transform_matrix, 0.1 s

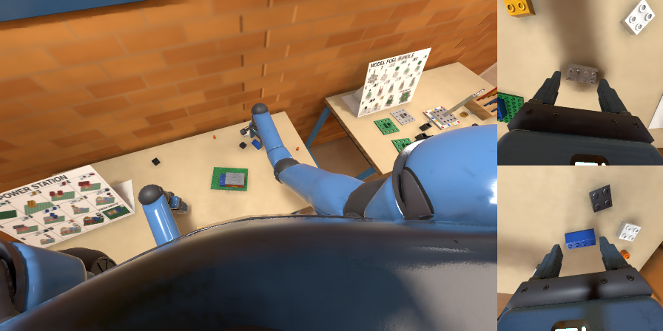R 608 -179 795, 0 0 -100, 89 46 0, 71. L 317 281 797, 0 0 -100, 17 99 0, 70. Base. Camera 90 -13 1582, 42 -9 -90, -22 -98 0
right matrix: -0.465 0.886 -0.001 0.608 0.886 0.465 0.000 -0.179 0.000 -0.001 -1.000 0.795; gripper: 0.071
left matrix: -0.985 0.172 -0.001 0.317 0.172 0.985 -0.001 0.281 0.001 -0.001 -1.000 0.797; gripper: 0.070
base: 0.000 0.000 0.000

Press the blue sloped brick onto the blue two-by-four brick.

right matrix: -0.464 0.886 -0.001 0.608 0.886 0.464 0.000 -0.178 0.000 -0.001 -1.000 0.782
left matrix: -0.985 0.171 -0.001 0.317 0.171 0.985 -0.002 0.281 0.000 -0.002 -1.000 0.796
